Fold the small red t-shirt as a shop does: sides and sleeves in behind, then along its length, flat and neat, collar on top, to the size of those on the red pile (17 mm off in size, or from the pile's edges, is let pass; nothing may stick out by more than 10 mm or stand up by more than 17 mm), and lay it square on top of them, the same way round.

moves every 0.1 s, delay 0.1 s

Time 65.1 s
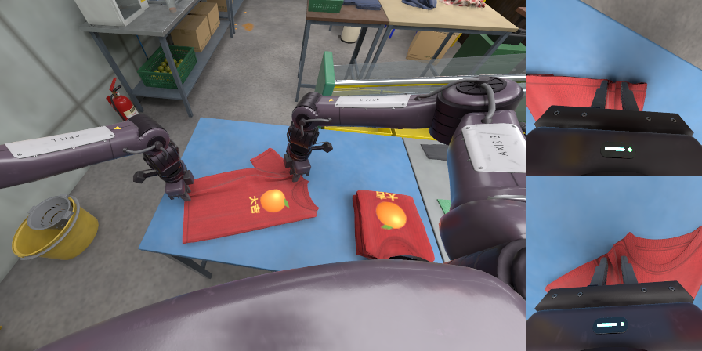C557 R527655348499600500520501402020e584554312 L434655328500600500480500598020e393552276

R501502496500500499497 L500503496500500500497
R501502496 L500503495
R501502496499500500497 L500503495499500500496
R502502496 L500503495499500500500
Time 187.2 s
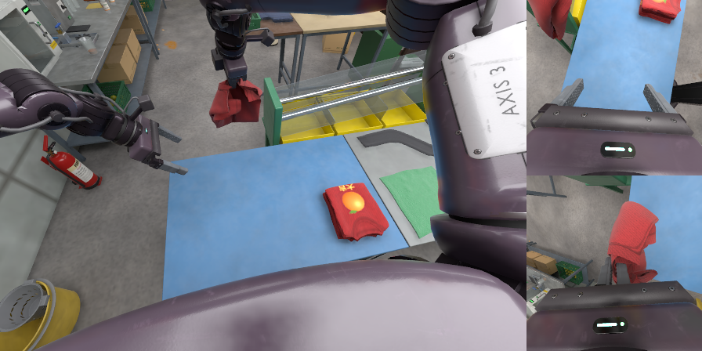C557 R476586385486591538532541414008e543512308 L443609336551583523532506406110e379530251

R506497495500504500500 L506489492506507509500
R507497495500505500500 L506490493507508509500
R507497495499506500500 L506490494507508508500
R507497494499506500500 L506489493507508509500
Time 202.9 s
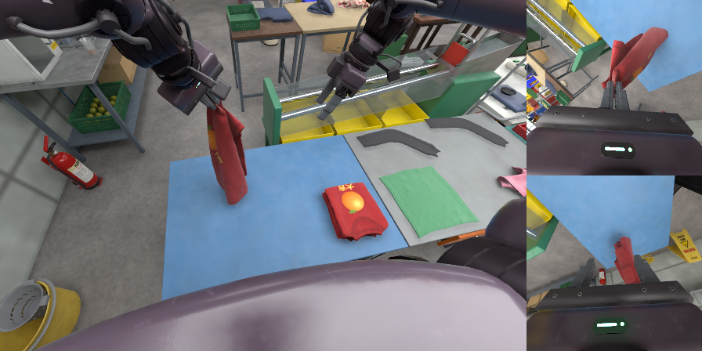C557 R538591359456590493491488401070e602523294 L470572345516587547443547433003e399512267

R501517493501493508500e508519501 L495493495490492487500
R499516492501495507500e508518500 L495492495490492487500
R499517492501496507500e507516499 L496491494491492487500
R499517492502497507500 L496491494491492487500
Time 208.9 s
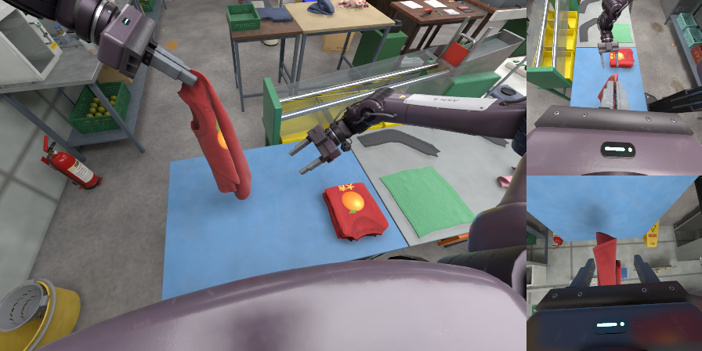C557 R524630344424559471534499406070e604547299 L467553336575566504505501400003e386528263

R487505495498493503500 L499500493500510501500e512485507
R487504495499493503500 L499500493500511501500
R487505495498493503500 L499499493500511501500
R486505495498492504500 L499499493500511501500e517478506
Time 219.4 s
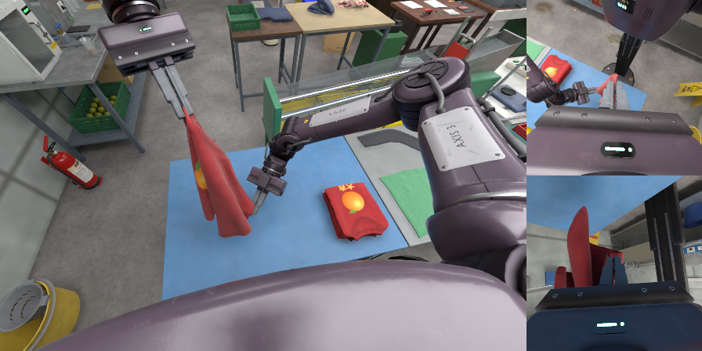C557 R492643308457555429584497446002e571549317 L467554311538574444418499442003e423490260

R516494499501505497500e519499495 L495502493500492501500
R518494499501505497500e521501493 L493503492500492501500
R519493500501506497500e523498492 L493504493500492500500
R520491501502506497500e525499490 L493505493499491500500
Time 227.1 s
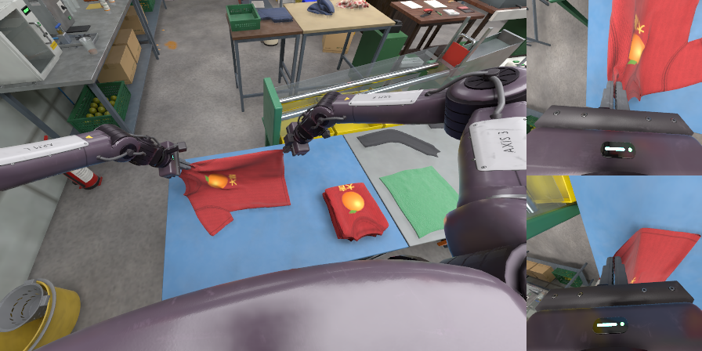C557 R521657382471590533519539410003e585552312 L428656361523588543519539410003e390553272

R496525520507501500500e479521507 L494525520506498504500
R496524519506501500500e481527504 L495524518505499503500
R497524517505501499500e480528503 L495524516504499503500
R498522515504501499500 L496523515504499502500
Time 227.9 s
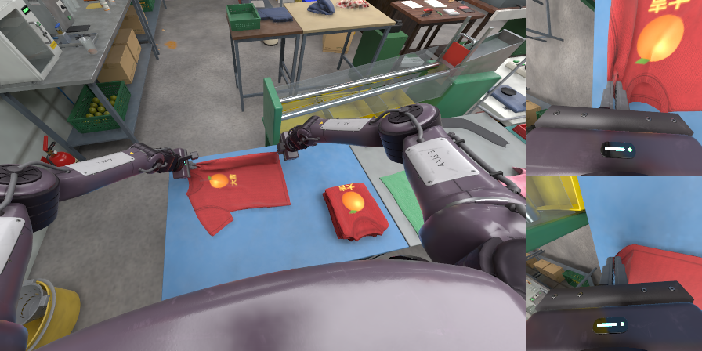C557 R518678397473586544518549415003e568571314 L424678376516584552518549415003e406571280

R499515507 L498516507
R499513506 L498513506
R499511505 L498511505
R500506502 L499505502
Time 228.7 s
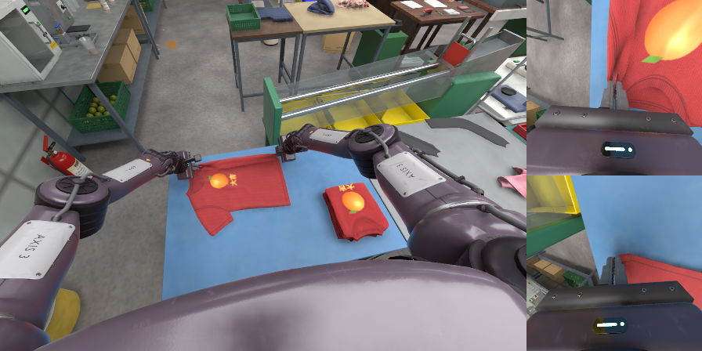C557 R517685401473585544518550415003e558579312 L423685381515584552518550415003e416580282

hold
hold
L500498496
hold
hold
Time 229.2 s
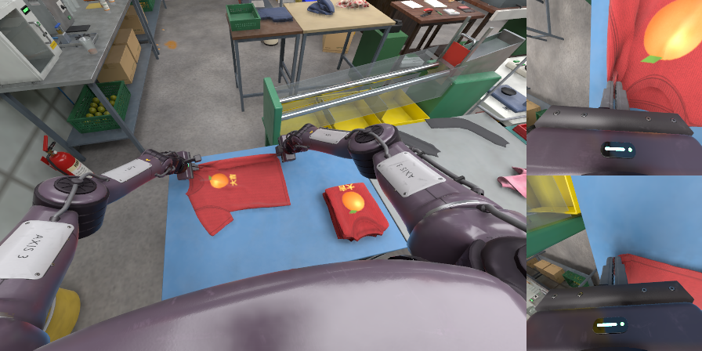C557 R517685401473585544518550415003e558579312 L423685380515584552518550415003e416580282

hold
L500498498
hold
R501497497501500500528 L500498497500500500527
hold
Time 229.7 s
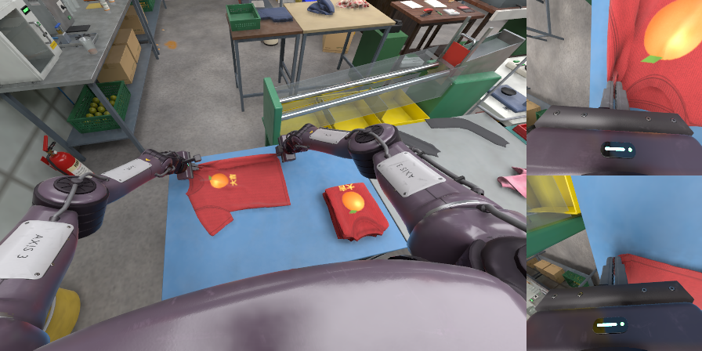C557 R517685400473585545518550415003e559578312 L423685380515584552518549415003e416580282

R501496497 L500496496
R501496496 L500495496
R501495496 L500495496
R501494495 L500494495
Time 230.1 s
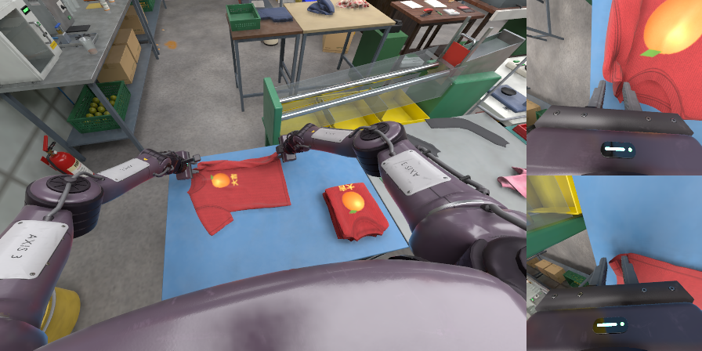C557 R517684400473585545518550416031e561577313 L423684380515584552518550415030e414579281

R503489495500500500510 L499491493501500500510
R505479492 L498482490
R507472489500500500510 L496475489e481477498
R506473488 L497474488
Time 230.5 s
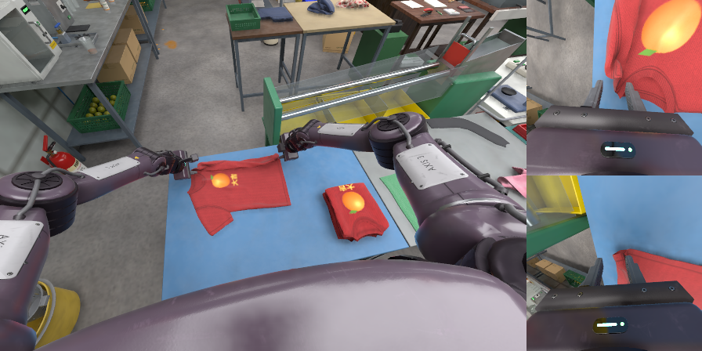C557 R520676397473585545518551416051e570570313 L422677376515583553518550416040e405571279

R504480487499500499500 L499479488499500501510
R503489485496502498500e503488502 L499487487496500502500
R501494483494503497500 L500492487494500503500
R500496480494503496500 L500495485492500504500
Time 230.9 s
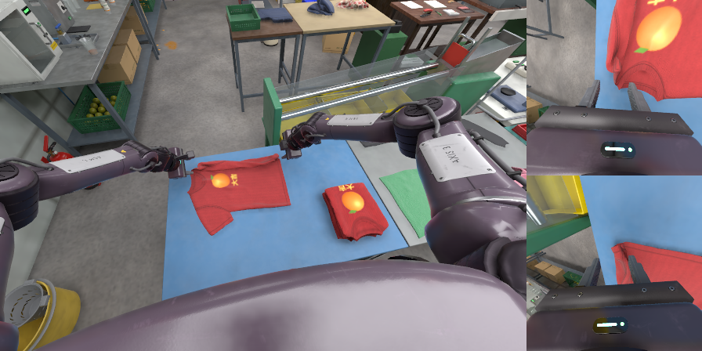C557 R521671391476588541517546413051e575563314 L421671372513586549517547413050e399563279

R499496476494503495500 L501495482491500505500
R498496474493503495500 L503495480491500506500e504497504
R498497472493503495500 L503496480491499506500
R498497472493503495500 L503498479490499505500
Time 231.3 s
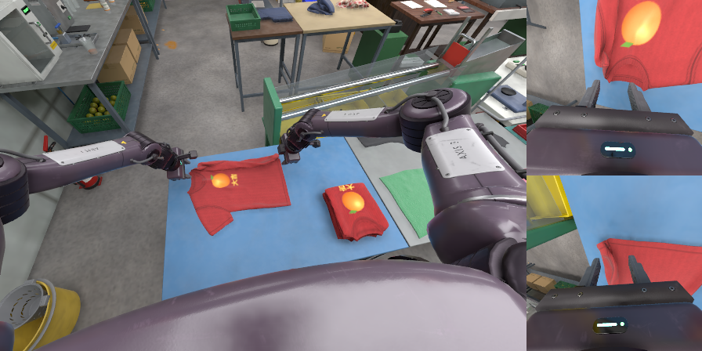C557 R520669380485593533516536408051e576560314 L422669364505593537514536408050e400560279

R498498472493504495500 L504497480491500505500
R499499474493504495500 L504498480491500505500
R500499475493503496500e491497503 L504499481491500505500
R501499478493502496500e490495503 L504500482491500503500
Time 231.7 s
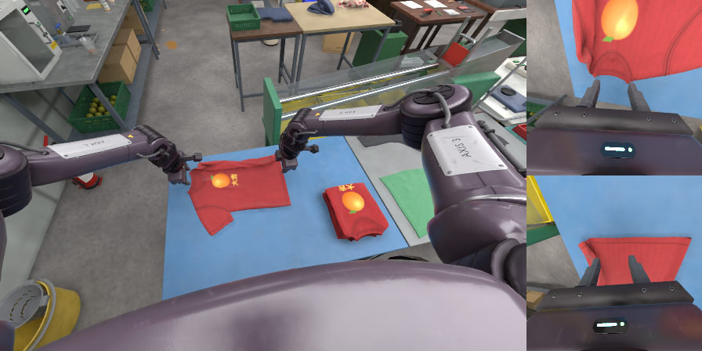C557 R520669369493597524513525404051e574558315 L424669355498597523512523403050e403557282

R503500480492502496500e490500503 L503501484491500501500
R503503481491501497500e491504502 L502503485491500499500
R503505483491500498500e490504502 L502505486492500499500
R503507485492500498500 L503506486493500499500
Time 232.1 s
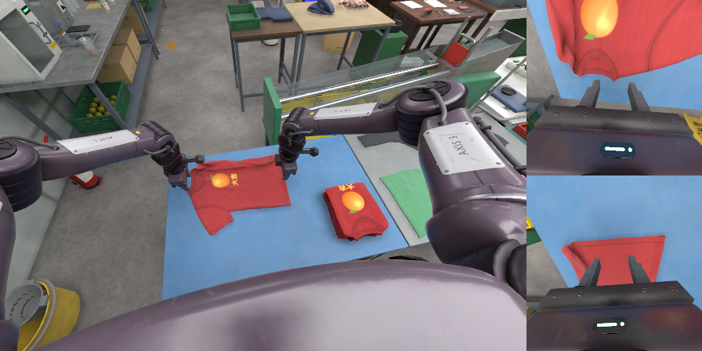C557 R521670361498599512512512401051e572558316 L425670349498599510512510401050e406558283

R503508486492500498500 L503507487493500499500
R503507488493500499500 L502507488494500498500
R502505490495500499500 L502505490495500499500
R501502494497500499500 L501501494
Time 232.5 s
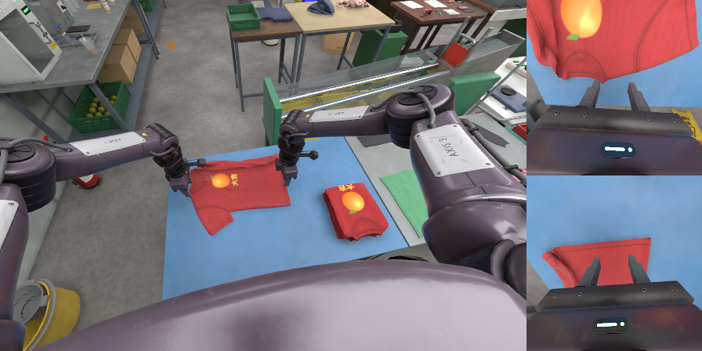C557 R522674356500600501513501401051e569560316 L426674345500600501512501401050e408560284

hold
hold
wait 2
L500500499
R500500499 L500501500
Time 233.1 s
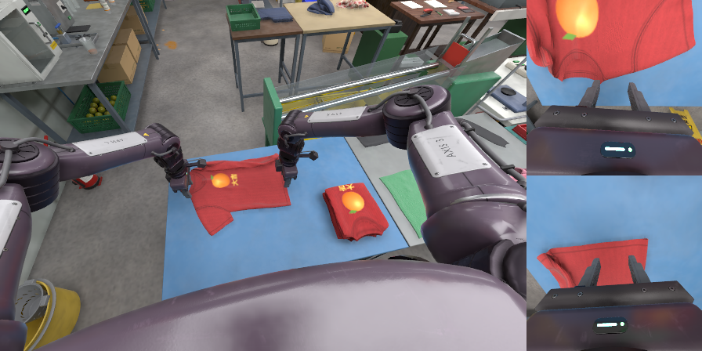C557 R522674356500600500513500401051e568560316 L426674344500600500512501401050e409560285

hold
hold
hold
R500503499 L500502498
R501507498 L500506499
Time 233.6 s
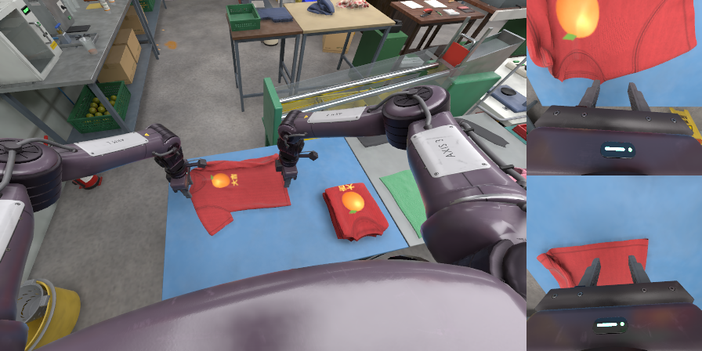C557 R522675356500600500513500401051e568561316 L426674345500600500512501401050e409561285

R501511498 L501511499
R501513499 L502514499
R501516498 L502516499
R501517498 L502517499
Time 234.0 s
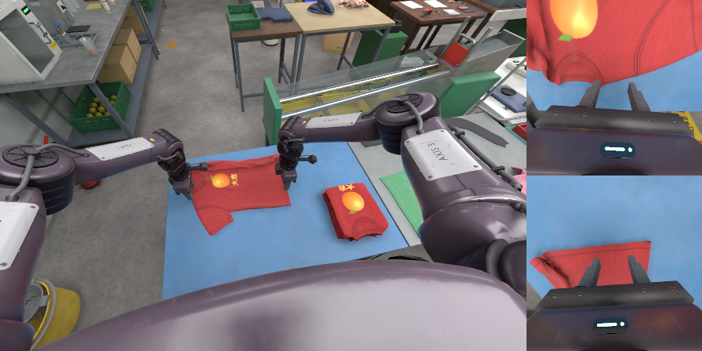C557 R522681356500600500512500401051e566565316 L427681345500600500512500401050e412566285

R500517498 L501517499
R501516498500501500500 L501516499
R501515498 L501515499500501500500
R500513499 L501512499
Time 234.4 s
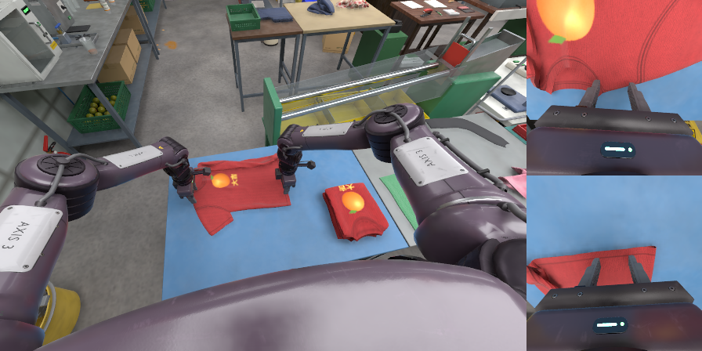C557 R522689356500600500512500401051e563570315 L427689345500600500512500401050e418572286

R501510498 L501509499
R501507498 L501507498
R500505499 L500505498
R500503499 L500503498
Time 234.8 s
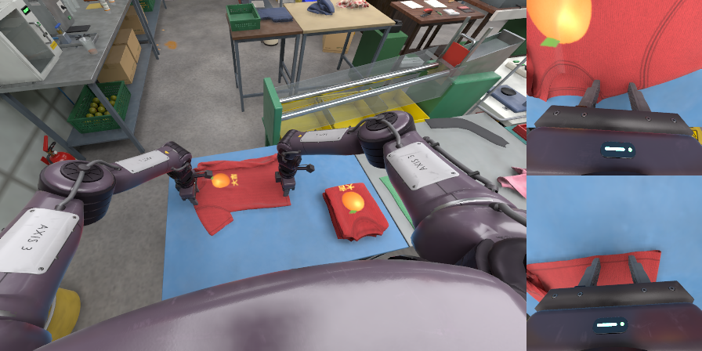C557 R522692356500600500512500401051e561573314 L428692346500600500511500401050e421575286

hold
hold
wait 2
R500501499500500500496 L500502498500500500496
R500501500500500500492 L499502499500500500492
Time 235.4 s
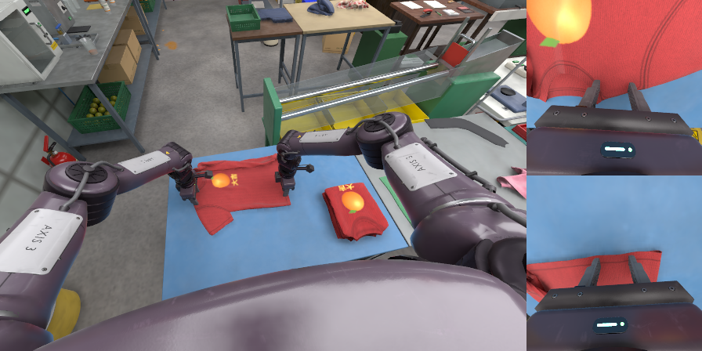C557 R522693356500600500512500401051e561573315 L428692346500600500511500401050e421576286

R500501501 L499501500
R500501501500501500490 L500502500499500500494
R500501501500501500496 L500502500
R500501501500500500494 L500501499500500500496
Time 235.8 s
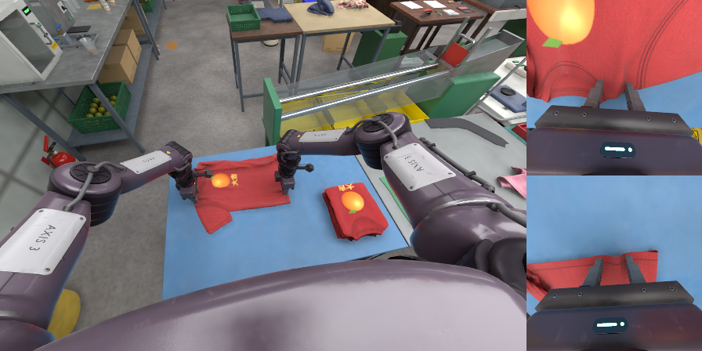C557 R522693357500600500511500401039e560573315 L427692347500600500511500401039e424577287

R500501501 L499502499
R500501501500500500497 L499502499500500500496
R500501501 L499501499
R500501501500500500496 L499501499500500500496
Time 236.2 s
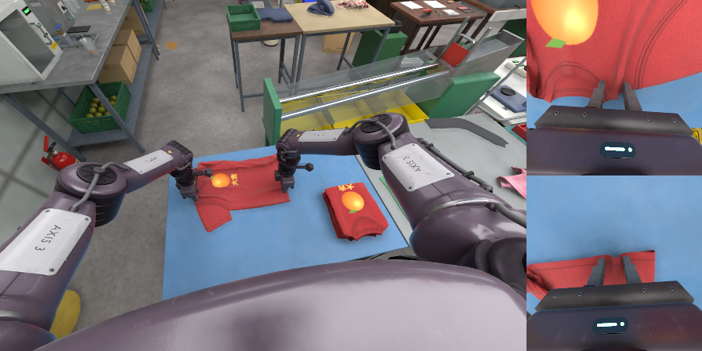C557 R522693358500600500511500401032e559574315 L427692348500600500511500401031e424577287

R500501501
R500501501500500500496 L500501499500500500497
hold
R501501500500500500496 L500501499499500500496
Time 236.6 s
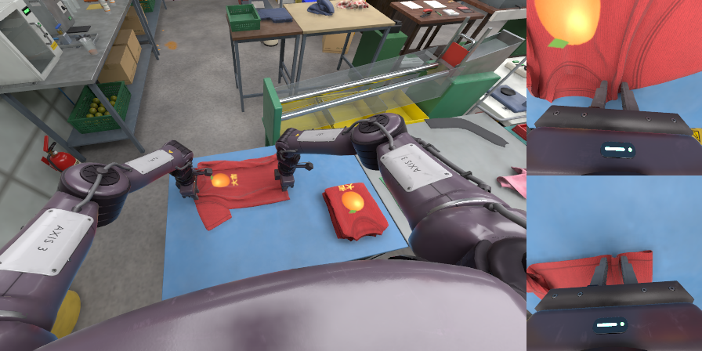C557 R522693359500600500511500401024e558574315 L427692349500600501511501401024e426578287

R501501501 L500501499
R501501501500500500497 L500501499500500500496
R500501501 L500501499
R500501501500500500496 L500501499500500500496
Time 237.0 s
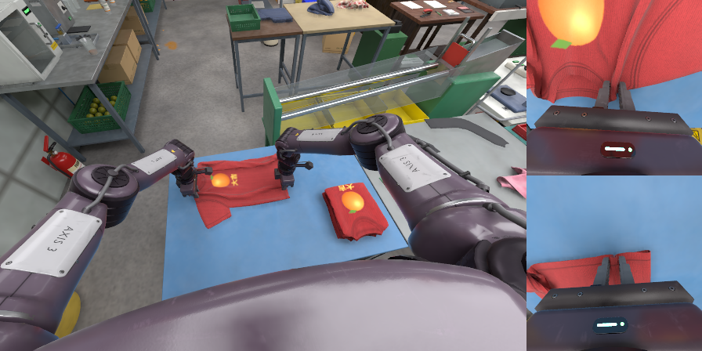C557 R522693360500600500511500401017e557574315 L427692350500600500511500401016e428579287

R500501501
R500501500500500500494 L500501498500500500494
R500501501500500500494 L499502498500500500494
L500502498
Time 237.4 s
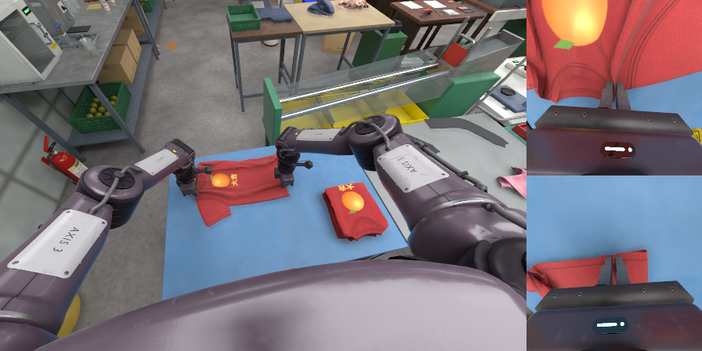C557 R522693361500600500511500401005e556574315 L427692351500600500511500401004e431580287

R500501500 L500502498
R500501501 L500502498
hold
hold
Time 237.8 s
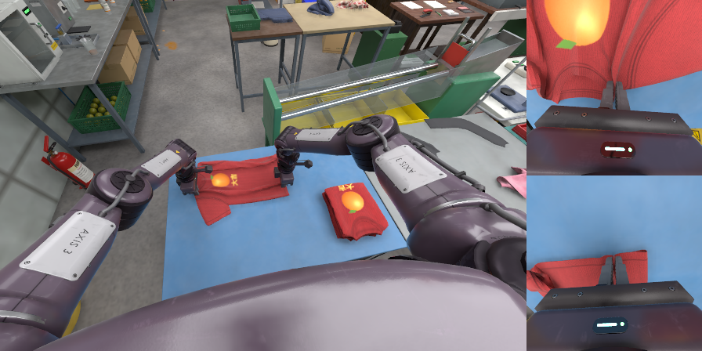C557 R521693362500600500511500401005e555575315 L427692352500600500511500401004e434582287

hold
R501499499 L500499496
R501495499 L500496496e498499500
R501491499 L499492496
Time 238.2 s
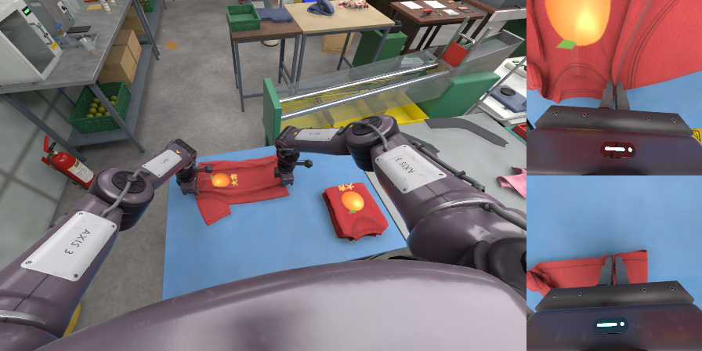C557 R521692362500600500511500401005e556574315 L427692352500600500511500401004e433581287

R501488498 L499488496
R500485498 L500484496
R500484498 L500482495500501500500
R500482498e502488503 L499481495
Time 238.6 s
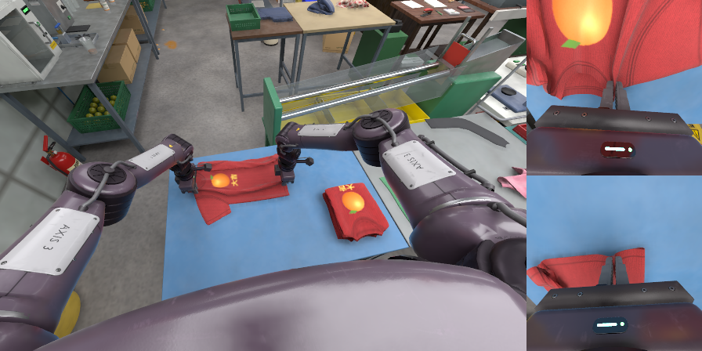C557 R522687361500600500511500401005e560570315 L427687351500600500511500401004e425575287

R501480498e503486503 L499480497
R502479499501500500500 L499478497
R501478499 L500477497501500500500
R501475500501500500500 L500475498
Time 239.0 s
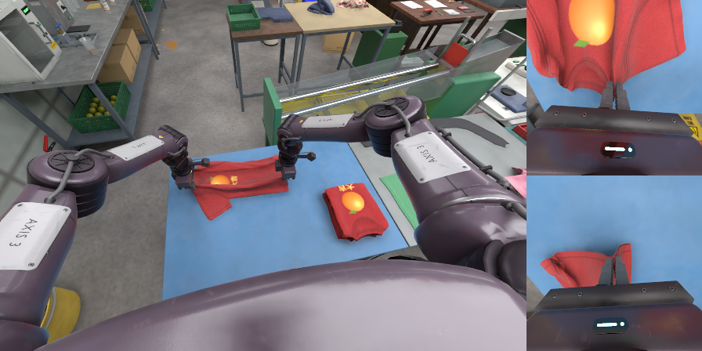C557 R522679361500600501511501401005e565563316 L427679351500600500510500401004e417567287

R500474501 L499474500501499500500
R500473503502500500500 L498473502502499500500
R500472506503500500500 L498472503503500500500
R499470509504499500500 L498470505504499501500
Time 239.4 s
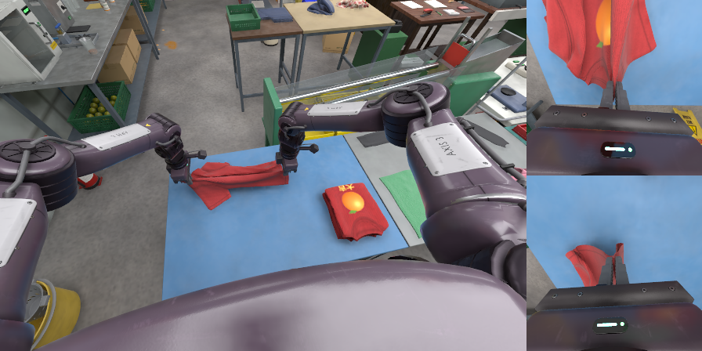C557 R522667363500600503511503401005e569557316 L426667352500600503511503401004e410560285

R499469511504499500500 L499469506504498501500
R498468513504499501500e499483502 L499468508504499500500
R498468515505498501500 L498468510505499500500
R497468518506497501500 L498468511505498501500
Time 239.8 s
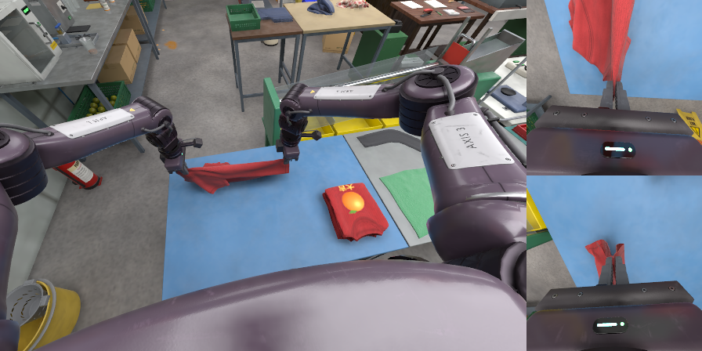C557 R521653369498600510513510401005e571549316 L426653356499600510513510401004e405552284

R497468519506498501500 L498468510505497501500
R497467520506498501500 L499467511506497501500
R497467521506497500500 L498467512506497501500
R497467520506497501500 L498467512506498501500
